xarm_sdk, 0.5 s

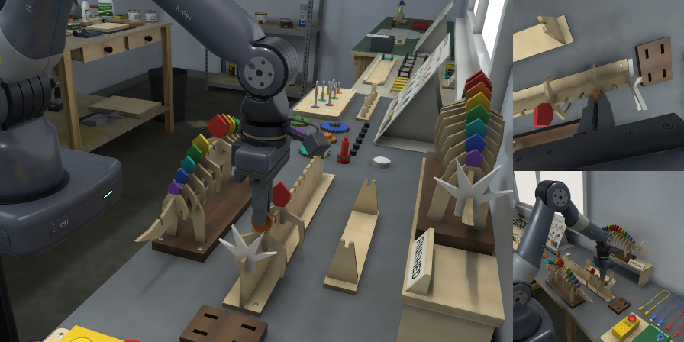R 516 10 125, 0 0 -100, 0 -100 0, 5. Base. Camera 721 -600 491, -30 86 -42, 94 35 4
arm.set_servo_cartesian([516.0, 9.7, 124.7, 179.8, 0.0, 0.2])
arm.set_gripper_position(36)
base.move(0.0, 0.0, 0.0)

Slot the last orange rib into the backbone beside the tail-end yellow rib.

arm.set_servo_cartesian([510.8, 14.1, 200.5, 179.8, 0.0, 0.2])
arm.set_gripper_position(0)
base.move(0.1, 0.1, 0.0)
